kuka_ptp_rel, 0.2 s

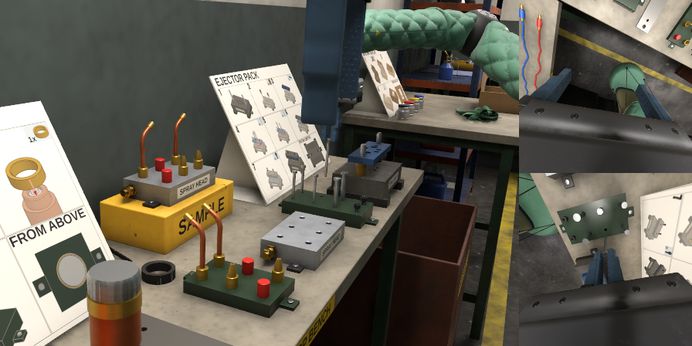R joints 133 59 -117 122 -67 88 -22, 613 -281 161, 0 0 -100, 99 -17 0, 9. L joints 148 73 -109 115 -58 116 -133, 515 453 351, 0 0 -100, 0 -100 0, 110. Torso joints 504. Camera 465 835 403, 25 -93 -28, -96 -27 4

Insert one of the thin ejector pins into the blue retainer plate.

R: PTP_REL {A1 2.64, A2 3.39, A3 0.90, A4 -0.35, A5 1.37, A6 4.26, A7 -2.42}
R: GRIP(0.1)
L: PTP_REL {A1 0.02, A2 -0.12, A3 0.02, A4 -0.07, A5 0.06, A6 0.02, A7 0.04}
